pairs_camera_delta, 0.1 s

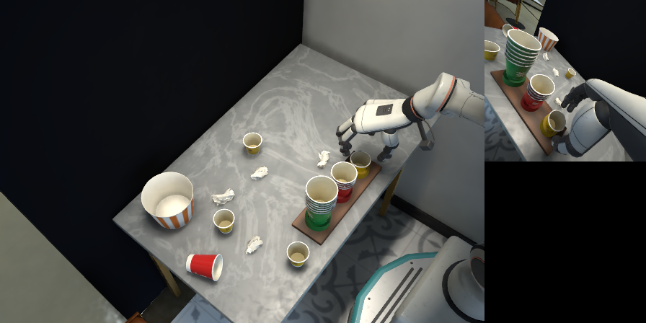R 338 -27 1275, 3 55 83, -94 -26 21, 73, tips 21 20 177, 34 113 178, 9 114 178, -14 57 94, -31 56 84. Base. Camera 1152, -7 -56 -82

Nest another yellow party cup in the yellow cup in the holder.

position x=+21 y=-38 z=+0 rotation rx=+0.4 ry=+5.3 rz=+6.8 grip=+1 thumb thumb_x=+0 thumb_y=+0 thumb_z=+0 index index_x=+0 index_y=+0 index_z=+0 middle middle_x=+0 middle_y=-1 middle_z=+0 ring ring_x=+0 ring_y=+0 ring_z=+0 little little_x=+0 little_y=+0 little_z=+0 | base forward=+0 left=+0 turn_left=+0.0
